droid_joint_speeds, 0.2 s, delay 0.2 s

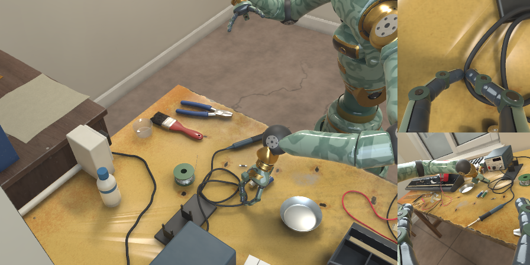R joints 25 41 -4 122 118 -66 65, 346 -85 240, 7 99 -7, 92 -9 -37, 83, tips 0 -50 96, 0 49 97. L joints 50 71 -63 107 -141 66 -14, 429 349 20, 46 27 -84, 52 -86 0, 1, tips 0 7 96, 0 -5 96. Torso joints 300. Camera 545 890 792, -3 -72 -70, -99 11 -7

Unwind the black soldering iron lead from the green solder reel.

[0.00, 0.00, 0.00, 0.00, 0.00, 0.00, 0.00, 0.00, 0.000, 0.000, 0.000, 0.000, 0.000, 0.000, 0.00, -0.01, 0.00, 0.00, 0.00, 0.00, 0.00, 0.70, 0.000, 0.000, 0.000, 0.000, 0.006, 0.000, 0.000]
